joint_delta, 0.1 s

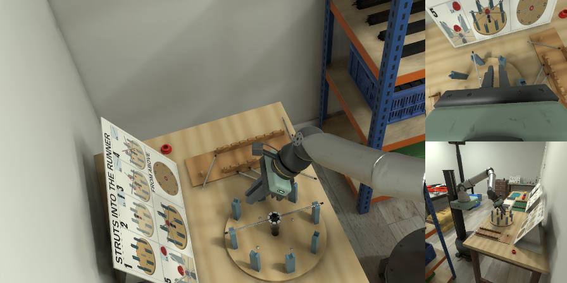R joints -36 60 -69 117 118 51 95, 614 -140 131, 63 -8 -77, -22 -97 -7, 11. Torso joints 505. Base. Camera 782 581 1313, -8 -61 -79, -96 27 -11

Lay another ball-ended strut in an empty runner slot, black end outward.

R533483505463370475629500 B500500500
